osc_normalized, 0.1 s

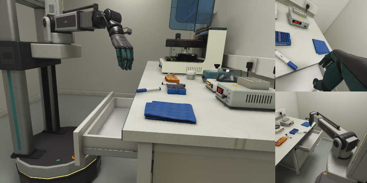R 571 -446 929, -2 4 -100, 60 -80 -4, 46, tips 15 17 122, 21 78 123, 4 78 123, -12 79 120, -28 81 107. Camera 686 -1213 1009, -7 97 -24, 100 8 3

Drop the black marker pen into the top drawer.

[0.129, 0.090, -0.011, 0.013, -0.003, -0.100, 0.01, 0.000, 0.000, 0.000, 0.000, 0.000, 0.000, 0.000, 0.000, 0.000, 0.000, 0.000, 0.000, 0.000, 0.000, 0.000]
